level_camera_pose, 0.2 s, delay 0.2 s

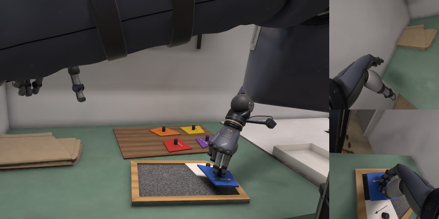R 206 386 728, -9 100 3, -53 -2 -85, 8, tips 15 36 124, 24 58 125, 6 59 125, -10 43 56, -22 41 51. L -217 126 529, 0 100 0, 96 0 -29, 96, tips 15 12 123, 21 -106 124, 4 -106 125, -13 -107 122, -28 -104 102. Base. Camera 456, 2 27 96, 100 -7 0
R551597432491600503447498415008t500500500i500500500m500500500r500500500l500500500 L446532382500600500596500471096t500500500i500500500m500500500r500500500l500500500 B500500500

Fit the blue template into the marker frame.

R552600431491600503448498415000t501509497i499495498m500495498r500499500
